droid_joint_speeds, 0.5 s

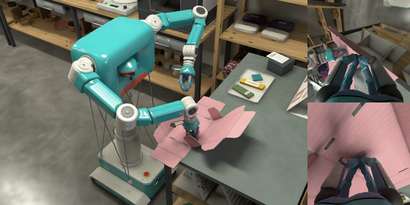R joints 70 23 -66 71 76 -79 -34, 512 -45 13, 0 16 -99, -4 99 16, 0, tips 0 -4 120, 5 0 120, 0 5 120, -5 0 121. L joints 50 78 -69 139 61 -31 48, 344 158 95, 28 -67 -69, -75 29 -59, 0, tips 0 6 124, 8 0 124, 0 -6 125, -8 0 124. Torso joints 421. Base. Camera 1095 -1045 1206, -48 59 -65, 80 59 -6

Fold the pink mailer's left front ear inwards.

[0.00, 0.00, 0.00, 0.00, 0.00, 0.00, 0.00, 1.00, 0.000, 0.000, 0.000, 0.000, 0.000, 0.000, 0.000, 0.000, 0.000, 0.000, 0.000, 0.000, -0.22, 0.03, -0.19, -0.26, 0.24, 0.47, -0.37, 1.00, 0.000, 0.000, 0.000, 0.000, 0.000, 0.000, 0.000, 0.000, 0.000, 0.000, 0.000, 0.000, 0.000, 0.000, 0.000, 0.000]
